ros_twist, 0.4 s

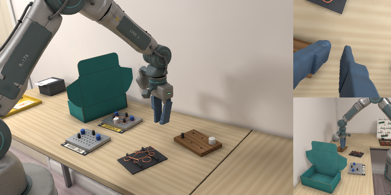R 607 -33 889, 0 8 -100, 12 99 8, 20. Base. Camera -92 -776 1372, 61 70 -36, 73 -68 -9

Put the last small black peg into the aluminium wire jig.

twist: {linear: {x: 0.090, y: -0.139, z: -0.051}, angular: {x: 0.00, y: 0.00, z: 0.00}}
gripper: {position: 0.020}
cmd_vel: {linear: {x: 0.000, y: 0.000}, angular: {z: 0.000}}
